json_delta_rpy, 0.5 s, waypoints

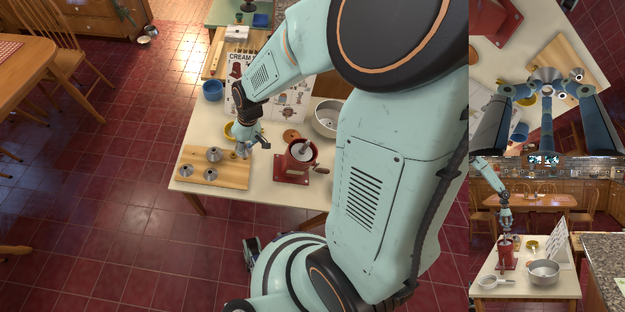R 383 110 211, 1 1 -100, 0 100 1, 21, tips 0 -16 146, 15 9 146, -18 11 146. Base. Camera 36 200 795, 47 -7 -88, -15 -99 0

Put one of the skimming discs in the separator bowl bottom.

{"arm": {"position": {"x": -26.3, "y": -169.8, "z": 90.5}, "rotation": {"roll": -0.2, "pitch": 0.3, "yaw": 0.0}, "grip": 0.04, "thumb": {"thumb_x": 0.0, "thumb_y": 9.9, "thumb_z": -4.7}, "index": {"index_x": -14.3, "index_y": -8.9, "index_z": -8.0}, "middle": {"middle_x": 15.5, "middle_y": -7.1, "middle_z": -7.5}}}
